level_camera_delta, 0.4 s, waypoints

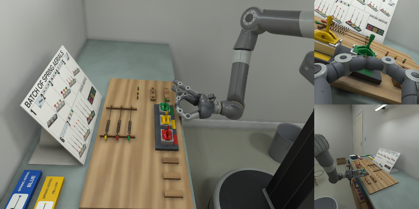R 135 647 856, -100 -4 -6, -5 -34 94, 0, tips 0 -12 157, 30 112 168, 0 7 159, -30 117 164. Base. Camera 708, 5 60 80, 100 -8 0

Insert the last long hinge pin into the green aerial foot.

R492500501500500500500t500502499i500506495m500496498r500502499 B500500501
